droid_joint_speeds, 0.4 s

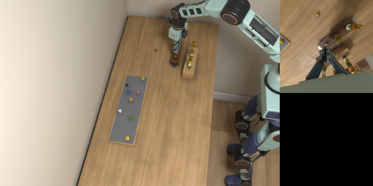R joints 7 48 -26 86 25 51 -15, 546 -232 96, 0 0 -100, -44 -90 0, 1. Torso joints 439. Base. Camera 483 1000 1468, 13 -55 -83, -98 -18 -3

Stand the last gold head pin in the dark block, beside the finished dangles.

[0.01, 0.02, 0.01, 0.00, 0.01, -0.03, -0.01, 1.00, 0.000, 0.000, 0.000, 0.000]
